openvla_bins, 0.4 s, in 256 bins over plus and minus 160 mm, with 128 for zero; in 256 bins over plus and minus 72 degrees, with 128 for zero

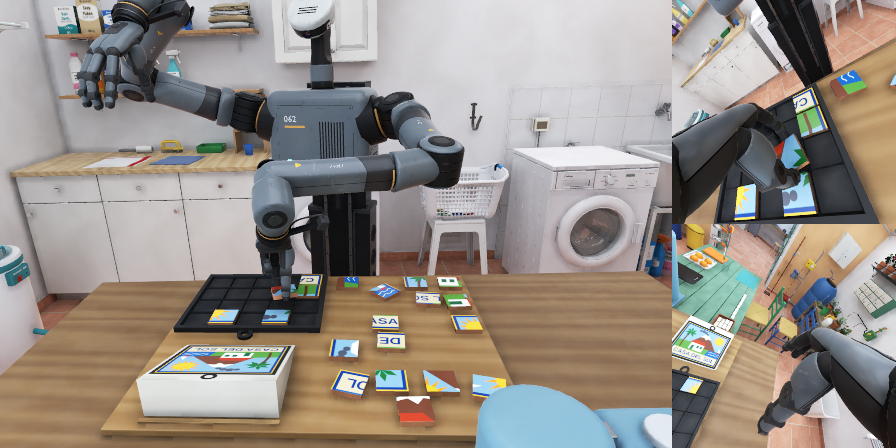R -379 -230 807, 3 94 34, -30 33 -90, 96, tips 17 -13 122, 29 106 123, 6 107 125, -18 107 121. L -108 131 922, 5 97 23, 23 21 -95, 46, tips 16 -15 123, 26 -77 124, 6 -77 125, -13 -42 57. Base. Camera 497, -3 -94 -34

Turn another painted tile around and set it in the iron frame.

128 128 128 128 128 128 255 128 128 128 128 128 128 128 128 128 128 128 128 120 132 135 128 151 136 82 128 128 128 128 128 128 128 128 128 128 128 128 128 128 128
